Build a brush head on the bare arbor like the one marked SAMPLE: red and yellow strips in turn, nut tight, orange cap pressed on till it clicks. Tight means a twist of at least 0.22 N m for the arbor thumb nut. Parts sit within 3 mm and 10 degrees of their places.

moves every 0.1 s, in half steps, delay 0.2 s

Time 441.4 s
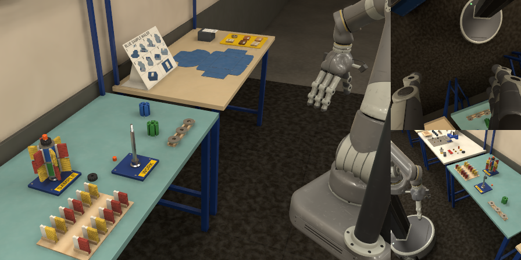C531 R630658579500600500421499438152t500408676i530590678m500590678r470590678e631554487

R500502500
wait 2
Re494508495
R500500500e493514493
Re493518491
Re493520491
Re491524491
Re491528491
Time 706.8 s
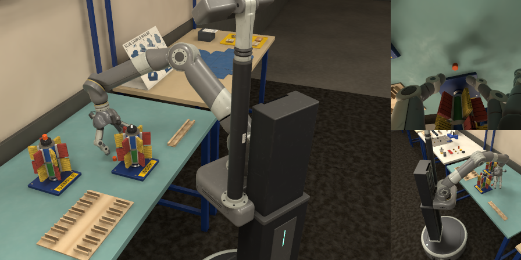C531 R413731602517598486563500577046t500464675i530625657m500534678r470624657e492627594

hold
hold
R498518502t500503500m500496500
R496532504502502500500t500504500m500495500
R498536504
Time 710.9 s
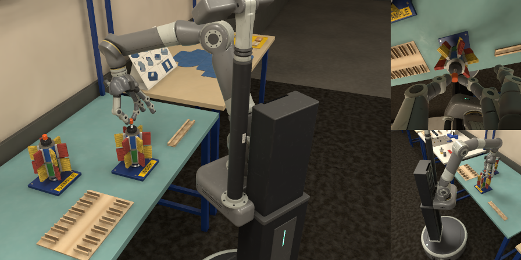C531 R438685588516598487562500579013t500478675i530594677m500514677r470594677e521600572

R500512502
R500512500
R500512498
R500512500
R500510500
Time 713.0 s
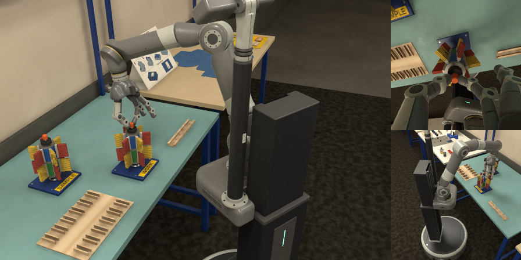C531 R438690588516598487562500579011t500479675i530594677m500514675r470594677e520601573

R502502500
R502498498
R502496498
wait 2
Rt500513495m500481491
Rt500504499m500493498
R502500498t500499500m500501500
Rt500498500m500502500
Rt500497500m500503500
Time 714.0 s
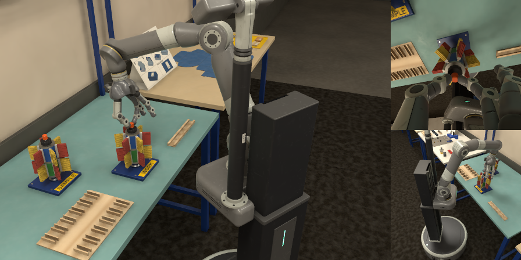C531 R438689588516598487562500579014t500478676i530594677m500515677r470594677e520601573

R500498500t500496500m500503500
R500484500t500490500i500515492m500512501r500515492
R500470502t500492500i500519489m500512501r500522487
R501460510i500519488m500510501r500522486
R504456524i500516489r500515489
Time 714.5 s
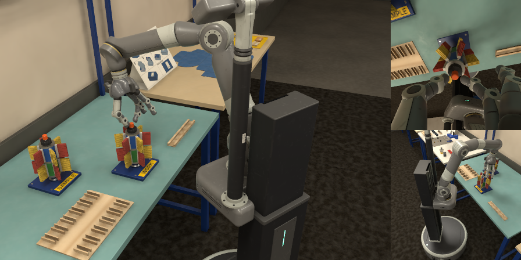C531 R438686588516598487561500579029t500471676i530602673m500523677r470602673e521600572

R505454549i500511492r500510492
R505452569i500508494e495508528
R506456585500500498500i500504496r500504497e490514537
R507462593
R508468589i500501499
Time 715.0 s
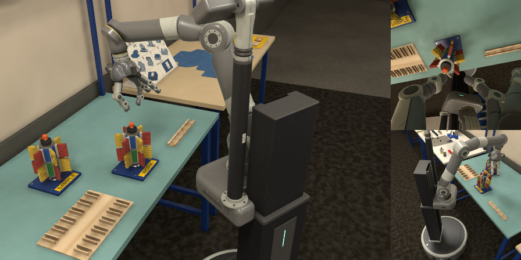C531 R439673600516598487562500579039t500467676i530623658m500530678r470623658e521601575

R506472579i500503497
R504480561i500503497
R502488538i500505496
R500494518
Ri500505496
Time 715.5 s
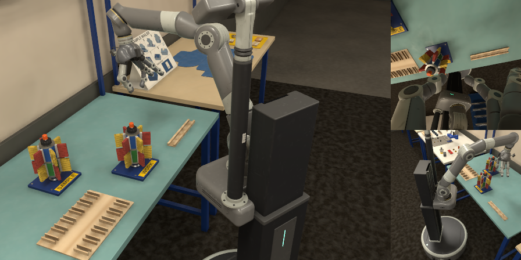C531 R441664621516598487562500579039t500467676i530620661m500530678r470625657e517606584

Ri500503497
Ri500501499
hold
hold
hold
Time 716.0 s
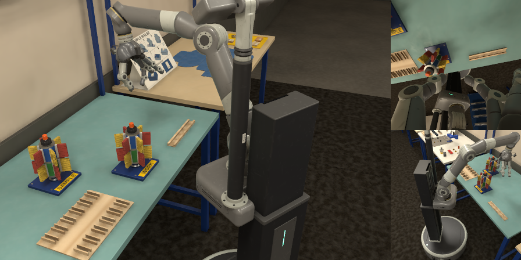C531 R441664622517598487562500579039t500467676i530625657m500530678r470625657e516606585

hold
hold
hold
hold
hold
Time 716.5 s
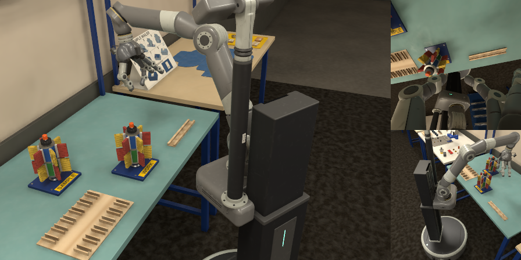C531 R441664622517598487562500579039t500467676i530625657m500530678r470625657e516606585

done
